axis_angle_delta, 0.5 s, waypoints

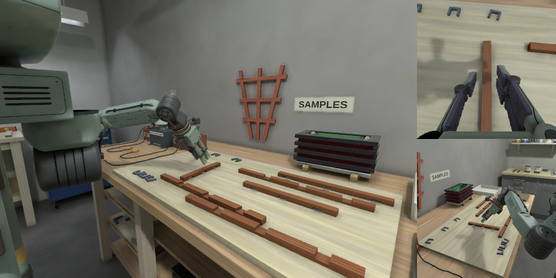R 667 72 88, 60 7 -80, 11 -99 0, 37. Base. Camera 144 -514 311, 68 70 -19, 71 -70 -2

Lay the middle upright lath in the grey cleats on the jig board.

position: 0.3 0.0 -4.1; rotation: 0.07 0.00 -1.00 0.4
base: 0.0 0.0 0.0
